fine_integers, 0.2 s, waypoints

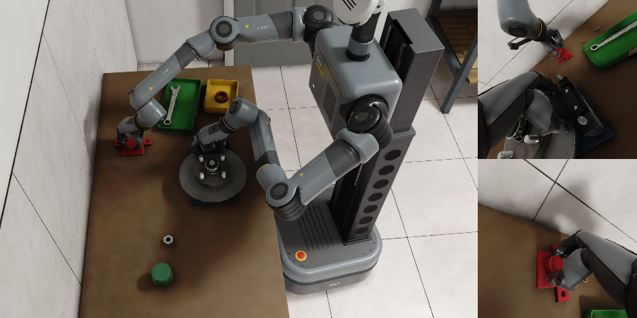R 736 -186 30, -1 -1 -100, 79 -61 0, 33, tips 17 21 123, 26 71 125, 6 70 124, -14 43 57. L 476 -66 76, 0 0 -100, -99 14 0, 61, tips 17 -7 124, 27 -85 125, 6 -85 124, -14 -43 56. Base. Camera 638 984 1426, -15 -58 -80, -97 23 1
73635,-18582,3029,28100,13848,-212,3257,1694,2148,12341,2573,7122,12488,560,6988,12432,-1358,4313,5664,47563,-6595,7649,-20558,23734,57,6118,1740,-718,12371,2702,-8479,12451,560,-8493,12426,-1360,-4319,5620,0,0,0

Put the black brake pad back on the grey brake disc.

73645,-18584,2996,28102,13848,-232,1797,2277,6484,10457,2369,4578,11666,560,4882,11531,-1350,4323,5667,47528,-6532,7648,-20545,23747,58,4748,1742,-1219,12371,2702,-8180,12451,560,-8193,12426,-1351,-4329,5623,1,0,0
